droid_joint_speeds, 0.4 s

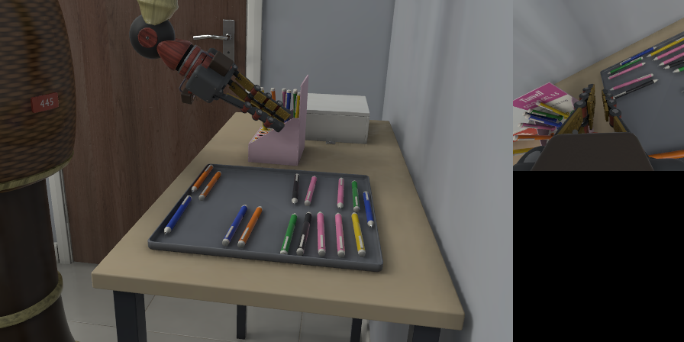R joints -21 43 38 110 -1 -68 29, 569 216 120, 77 32 -55, 9 -91 -40, 14. Torso joints 420. Base. Camera 893 -656 347, -36 87 -34, 92 39 2

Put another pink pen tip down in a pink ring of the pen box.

[0.28, -0.09, -0.33, -0.07, 0.06, 1.16, 0.50, 0.89, 0.000, 0.000, 0.000, 0.000]
